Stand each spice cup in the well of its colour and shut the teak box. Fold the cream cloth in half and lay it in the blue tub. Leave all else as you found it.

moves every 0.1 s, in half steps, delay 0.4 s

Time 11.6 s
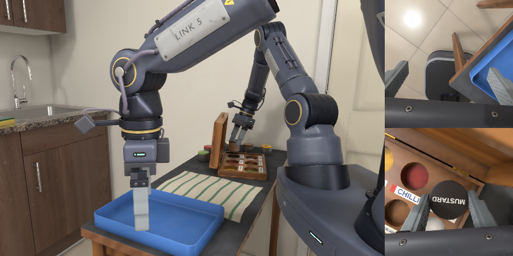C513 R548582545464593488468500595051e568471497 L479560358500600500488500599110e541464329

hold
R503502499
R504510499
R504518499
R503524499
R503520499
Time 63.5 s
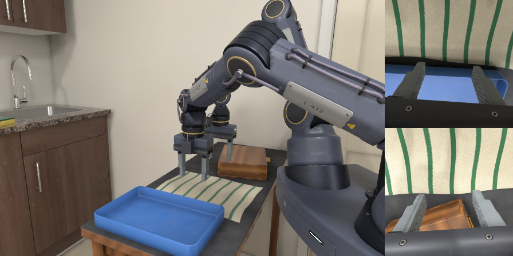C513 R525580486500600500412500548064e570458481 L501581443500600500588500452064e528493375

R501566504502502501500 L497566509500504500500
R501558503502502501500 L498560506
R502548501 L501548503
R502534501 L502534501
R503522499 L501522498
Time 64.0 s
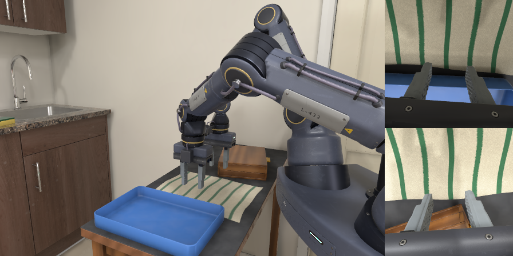C513 R524590487500600499413501550044e564463487 L500590445500600500587500450044e527499378

R503510499 L501510498
hold
hold
R503500499500502500494 L501502498500500500494
hold
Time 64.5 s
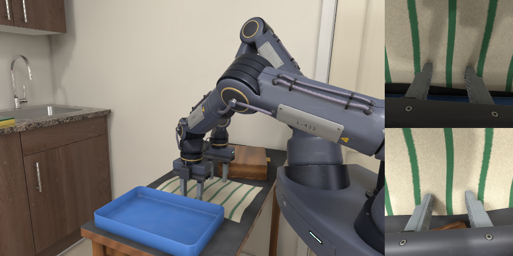C513 R524602488500600500414500550044e555471492 L500602446500600500586500450044e526507381

R503502499500500500500 L503504499500500500494
hold
R503502499500500500494 L503504497500500500494
R501502498500500500494
R501502498500500500494 L503504497500500500494
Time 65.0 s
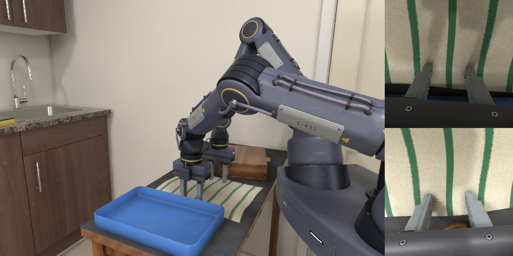C513 R524602488500600500414500551044e555471492 L500602446500600500586500449044e526507382

R503502499500500500494
R503502499500500500494 L503504497500500500494
R503502499500500500494
R503502499500500500494 L503504499500500500494
R503502499500500500494
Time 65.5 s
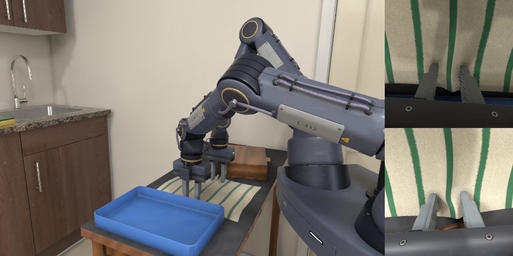C513 R524602488500600500414500551029e554471492 L500602446500600500586500450029e526507382

R503502499500500500494 L503504499500500500494
R503502499500500500494
R503502499500500500494 L503504497500502500495
R501502498500500500495
R503502499500500500497 L503504497500500500497
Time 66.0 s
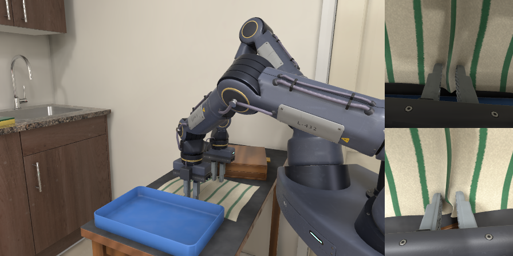C513 R524602488500600500414500551016e554471492 L500602446500600500586500450013e526507382

R503502499500500500497
hold
R502502501500500500497
L501506498501500498497
hold
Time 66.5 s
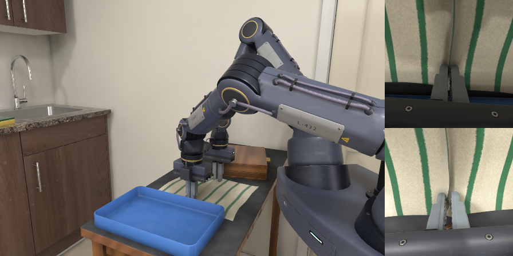C513 R524602487500600500414500551003e554471492 L500602446500600500586500449002e526507382

R503502499500500500504 L501504498500500500500
L501504496500500500504
hold
hold
hold
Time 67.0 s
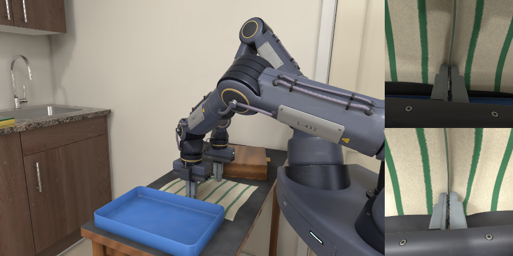C513 R524602487500600500414500551002e554471492 L500602446500600500586500449002e526507382

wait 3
R503474499 L503478499
R502446501 L503448499
R503418499 L503418499
R503402499 L503400499499500502500
R503392499 L503390497
R501384498 L504384499
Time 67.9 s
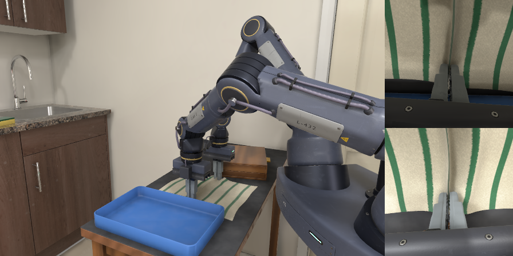C513 R524599488500600500414500551002e556470491 L500599446500600500586500449002e526506381

R501378498 L503380499
R498382495 L504382495500498500500
R481390483497488501500 L501390479500488500500
R461406467497474501500 L499408460500476500500
R433440449500460500500 L498442434500460500500
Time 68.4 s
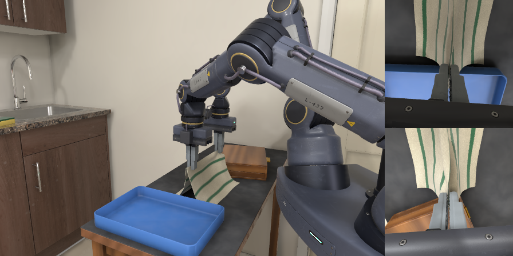C513 R524571488500600501414500551002e573454476 L500571446500600500586500449002e530492377

R415476434500450500500 L498478415498448499500
R407496427500444500500 L496496409498444499500e504462427
R406498423500442500500 L497498412500444500500
R411498420499446502500e418544558 L499498419500446500500
R415498417499448502500 L499498425501448498500
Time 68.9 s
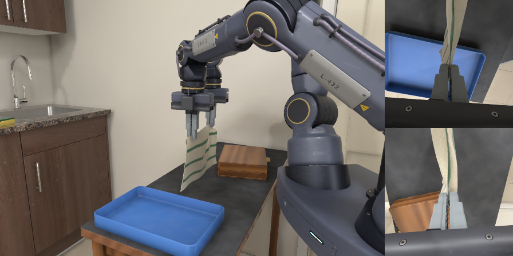C513 R513548480500600500405500531002e581449464 L500548436499600500595501470002e535478368

R415498415499448502500 L498498432501448498500
R417498412499448502500 L495498435500448500500
R421498411499450502500 L496498439500450500500
R422498409501450503500 L495498441500450500500
R425498406501450503500 L493498447500450500500
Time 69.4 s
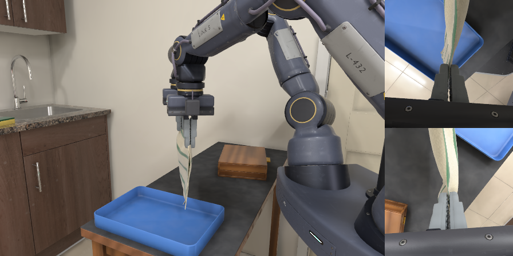C513 R488548459500600500402500480002e561459480 L498548414500600500598500521002e537468351

R429498405500452500500 L489498452500452500500
R434498405500454500500 L488498456500454500500
R439500409499456502500 L488500462500456500500
R447500420499462502500 L490498467500462500500
R457498434499468502500 L493498472500468500500
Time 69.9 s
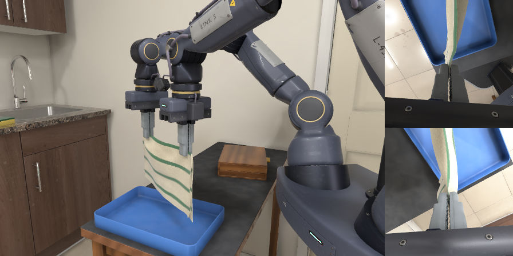C513 R467548435500600500422500438002e534472478 L496548399500600500578500563002e542463342

R467498448499474502500 L495498479500476500500
R480498467501484503500 L497498484498484499500
R491498484499492502500 L499498491
L501498498500496500500
hold
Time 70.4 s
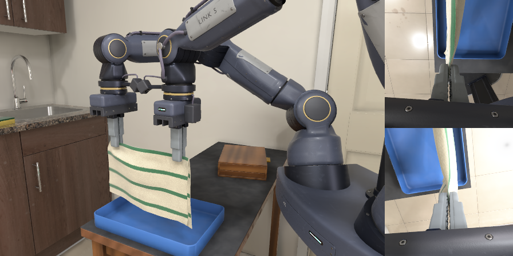C513 R451548414500600500449500414002e515484462 L492548390500600500551500586002e545461339

hold
R503498499
hold
L505498498
hold
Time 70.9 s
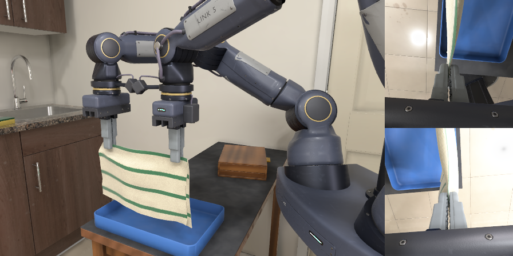C513 R449548411500600499454499411002e513486458 L491548389500600500545500589002e545460339

L505498498
hold
hold
hold
hold
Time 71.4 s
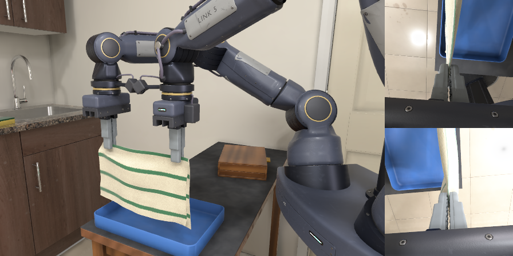C513 R449548411500600499454499411002e513486458 L492548389500600500545500589002e545460339

hold
hold
hold
hold
hold
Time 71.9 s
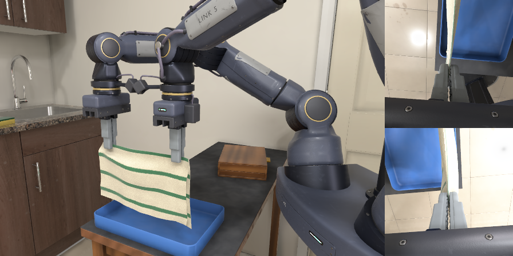C513 R449548411500600499454499411002e513486458 L492548389500600500546500589002e545460339

R502530501e492518506 L504530501
R505562504e487528512 L507562505
R510582514e490530524 L511584512
R517584525 L517586523
R525584543 L527584543
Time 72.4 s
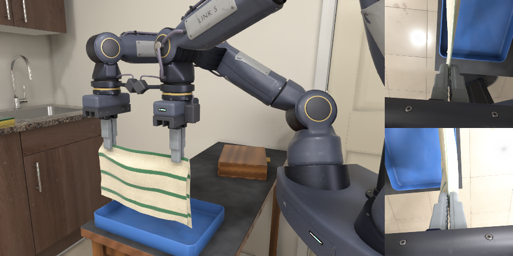C513 R449548411500600499454499411002e513486458 L492548389500600500546500589002e545460339

R531576555 L533576558
R533570562 L535572563
R534572565 L536574566
R533568562 L535572563
R533570562 L535572563
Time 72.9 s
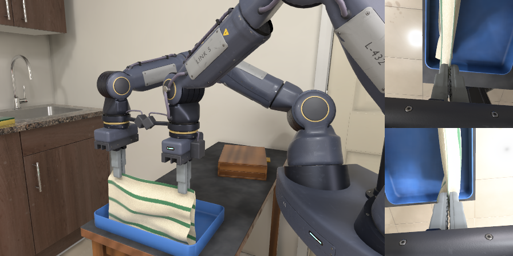C513 R453570418500600499454499411002e512492466 L496570396500600500546500589002e538466346

R531564557e513524541 L533566558
R528554548e510524533 L527556550
R521542537e509516524 L522544540
R516532527e505514517 L517532529
R510516514 L509516516
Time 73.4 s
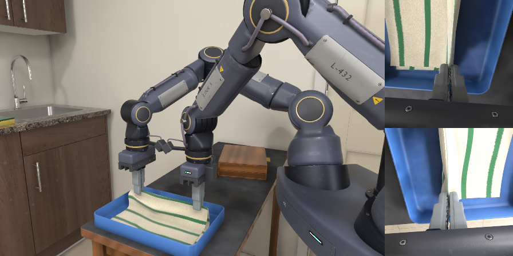C513 R462590435500600499454499411002e517495478 L505590413500600499546500589002e534476363

hold
hold
L503502497
hold
hold
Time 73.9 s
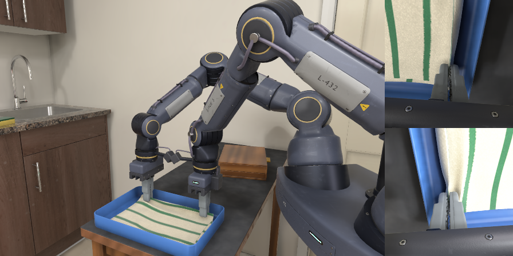C513 R466599443500600499454499411002e519499485 L509599421500600500545500589002e533483373

hold
R501498498502500501518 L503500497500500500518
hold
R502498501500500500500
hold
R503498499
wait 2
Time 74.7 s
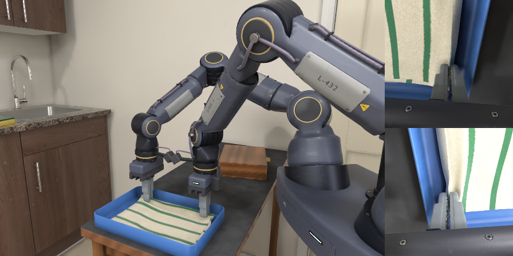C513 R466599443500600500454500411008e519499484 L509599421500600500545500589002e533483373

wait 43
R503494499 L503494499
R502470501 L504470501
R504442501 L503442503
R504418501 L502418501
R501406498 L501408496
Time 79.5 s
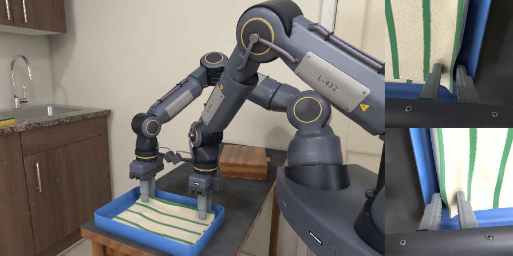C513 R466599443500600500454500411020e519499485 L509599421500600500545500589020e533483373

R498400493 L500402494
R498400489e521464495 L499402491
R498404489 L496404488
R497412490 L498412489
R497426490 L499426491
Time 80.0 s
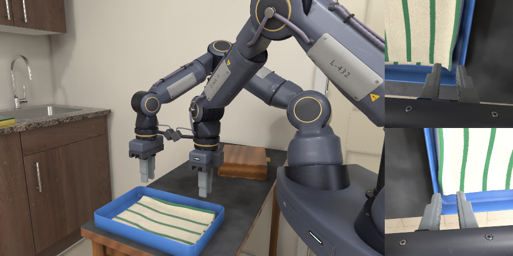C513 R466580443500600500454499411020e524490484 L509581421500600500545500589020e538474368

R499442491 L498442493
R501466496 L500466494
hold
R503498499 L503500499
hold
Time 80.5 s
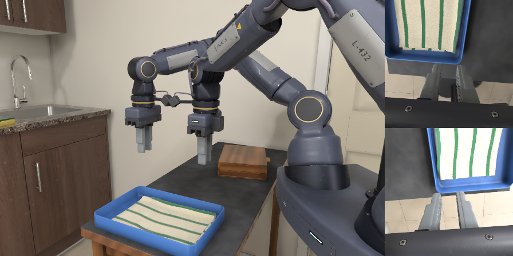C513 R465557441500600499454499411020e530480482 L508558419500600500545500589020e544464359

hold
hold
hold
hold
hold
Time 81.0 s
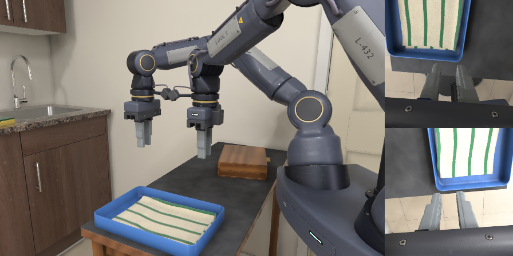C513 R465555441500600500454499411020e530479481 L508555418500600500545500589020e546463358

hold
hold
hold
hold
hold
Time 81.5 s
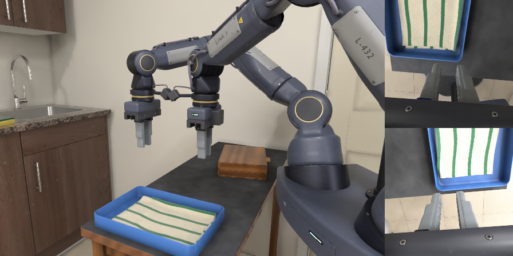C513 R465555441500600500454500411020e530479481 L508555418500600500545500589020e546463358

done
